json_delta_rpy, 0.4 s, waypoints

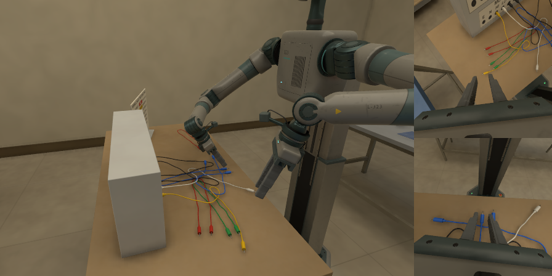R 399 -93 47, -58 6 -81, 11 99 0, 30. L 496 412 245, 29 -18 -94, -50 -86 1, 34. Base. Camera 826 902 646, -30 -87 -40, -95 32 1

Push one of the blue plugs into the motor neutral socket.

{"right": {"position": {"x": -1.5, "y": 0.7, "z": -30.8}, "rotation": {"roll": 0.2, "pitch": -0.3, "yaw": 0.7}}, "base": {"forward": 0.0, "left": 0.2, "turn_left": 0.0}}
